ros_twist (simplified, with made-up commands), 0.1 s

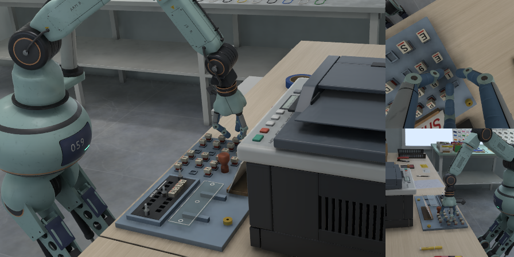R 481 207 57, 0 22 -97, 86 49 11, 27, tips 0 -21 146, 19 11 146, -19 11 146. Base. Camera 1126 -1231 811, -44 80 -42, 89 44 -9

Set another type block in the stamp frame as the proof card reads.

twist: {linear: {x: 0.003, y: -0.001, z: -0.036}, angular: {x: 0.00, y: 0.00, z: 0.00}}
gripper: {position: 0.027}
thumb: {thumb_x: 0.000, thumb_y: 0.000, thumb_z: 0.000}
index: {index_x: 0.000, index_y: 0.000, index_z: 0.000}
middle: {middle_x: 0.000, middle_y: 0.000, middle_z: 0.000}
cmd_vel: {linear: {x: 0.000, y: 0.000}, angular: {z: 0.00}}
